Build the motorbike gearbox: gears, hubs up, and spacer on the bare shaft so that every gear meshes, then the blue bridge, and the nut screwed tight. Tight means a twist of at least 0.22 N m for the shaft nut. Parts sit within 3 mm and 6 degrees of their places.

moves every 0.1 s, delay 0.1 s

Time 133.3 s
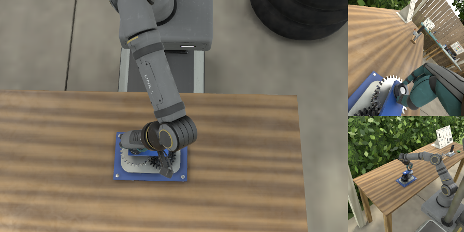C573 R473726296500600500402500519011t509523604i514555605m505538553e476660366

hold
Rt507519494i502482494
Rt499500500i500499500
Rt500499500i500501500
R500500501t500499500i499502500
Rt501499500i500502500
Rt501498500i500502500
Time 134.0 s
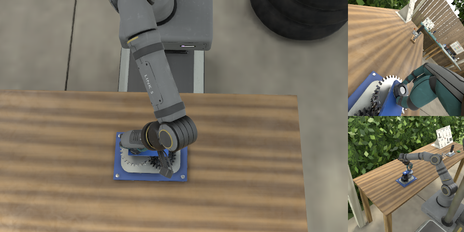C573 R473726297500600500402500519015t508521604i514559605m505538553e476660366

Rt502490500i500508500m500499504
Rt503492500i499508500m500500505
Rt503495500i499505500m500500505
Ri499500500m500500505
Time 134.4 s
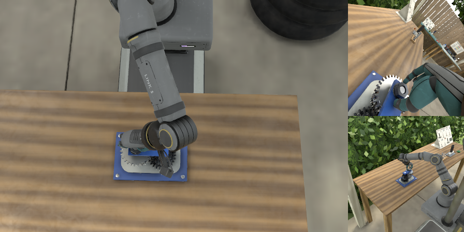C573 R473726297500600500402500519026t511513604i513566606m505537557e476659366

Rm500500504
Rm500499504
hold
hold
R499499500500482500500
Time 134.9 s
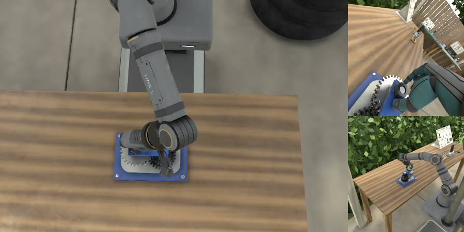C573 R473726297500600500402500519025t512514604i513565606m505536562e476659366

R499499500500464500500
R499499500499449500500
R500499501500445500500e490471540
R500500501500444500500
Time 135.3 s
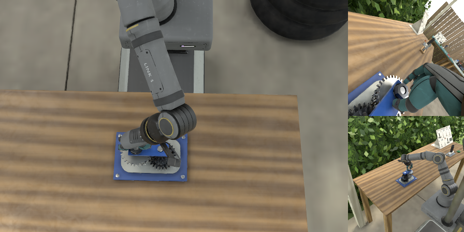C573 R473726296500600500402500479025t512514604i513565606m505536562e473651376

R500500501500445500500
R500500500500445500500
R500499500499447500500
R499498500499462500500
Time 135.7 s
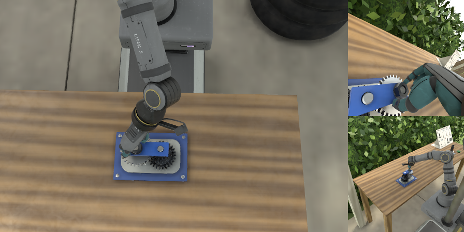C573 R474726297499600501435500424025t512514604i513565606m505536562e471645388

Rt501502501i500497500
R499499499t501504501i500495500
Rt501505500i500495500
Rt500505500i500494500
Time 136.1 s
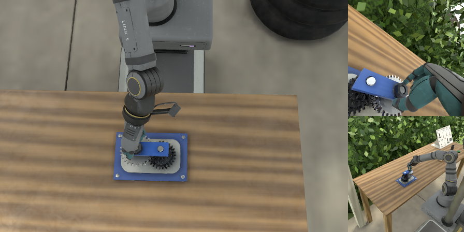C573 R473725297499600500456499410021t513516605i513562606m505536562e471644391

Rt500505500i500494500
Rt500504500i500494500
Rt500505500i500499500
Rt500501499i500497499
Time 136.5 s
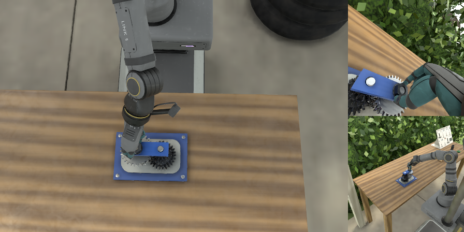C573 R473725297499600500456499410014t513521605i513558606m505536562e471644391

Rt501514496i502483495m500500499
Rt503527490i505470488m500500497
Rt504535483i507463480
Ri507465481m500500497
Rt504535483i507465481m500500497
hold
R500500500m500500497
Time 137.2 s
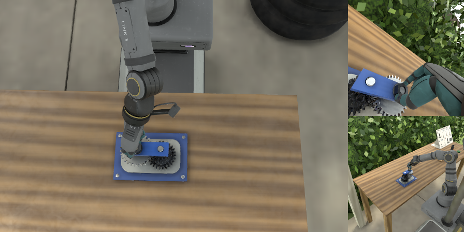C573 R473725297499600499456499410011t513523604i513556605m505536558e471644391

R500500500500507500500
R500500500500520500500
R500500500501532499500m500500498
R500500500500539500500
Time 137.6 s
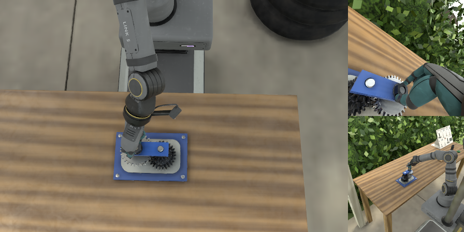C573 R473725297500600500445499416011t511523604i513556606m505536555e472645389

R499500500500542500500e501513474
R498500501500543500500t511534484m500501499
R498500502501543500500
R498500502501543500500t517534484m500501499
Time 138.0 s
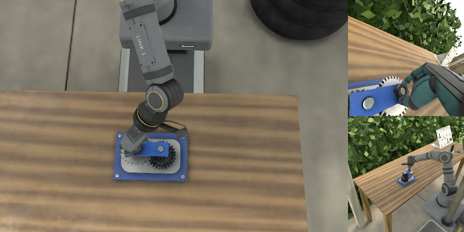C573 R474725296500600499413499450009t503524603i515555606m505537554e473649380

R499500503501536500500
R499500503
R499500503501511499500t520534483i504466481
Rt522534483
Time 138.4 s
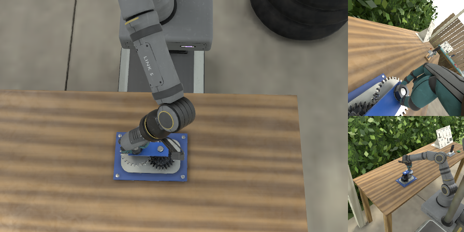C573 R473726296499600499401499484009t501525603i516554605m505538553e474653373

hold
Rt523535482
R500499501500500500500
Rt524536481
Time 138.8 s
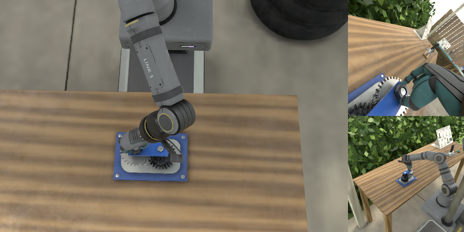C573 R473726296499600499401499486009t502524603i516554605m505538553e474653373

hold
hold
R500499500500500500500
hold
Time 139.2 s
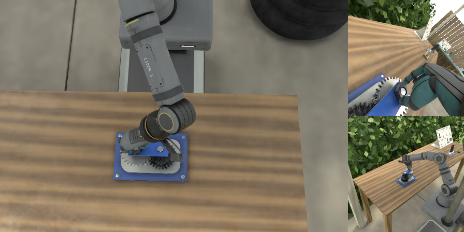C573 R473726296499600499401499484010t502524603i516554605m505538553e474653373

hold
hold
R500500500500500500500
hold
hold
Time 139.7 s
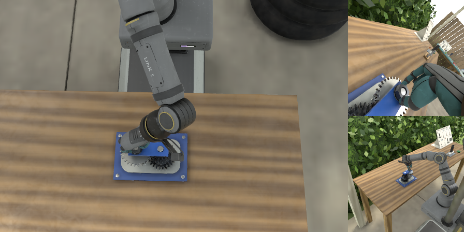C573 R473726296499600499402498482010t503524603i515554605m505538553e474653373

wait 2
Rt514522493i501478491
Rt502502500i500498500
Rt500499500i500501500
Rt501499500i500502500
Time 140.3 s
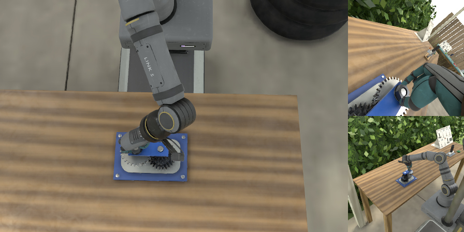C573 R473725296499600499402498483012t501522603i516555606m505538553e474653373

Rt502498500i500502500
Rt502497500i500502500
Rt505491501i499508500m500499503
R499499500t508490501i498511499m500500505
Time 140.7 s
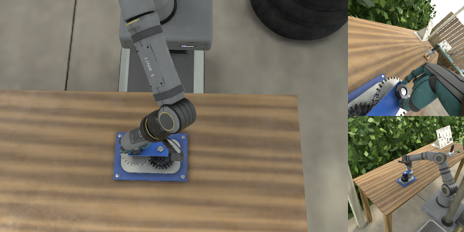C573 R473726296499600499401498483017t503519603i515559606m505537553e474653373

Rt508494501i498509499m500500505
Rt506498501i498502500m500500505
R499495501501502499500t504501500i499498500m500500504
R499484502501503499500t502501500m500499504
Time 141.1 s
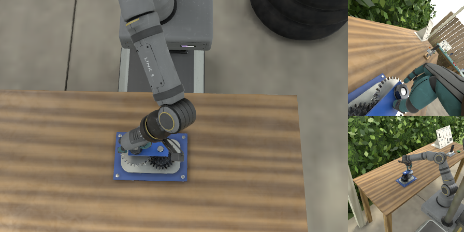C573 R473725296499600499401499484026t511513604i513566605m505537560e474653373

R499472506501503499500
R498462513
R497458522
R495459533
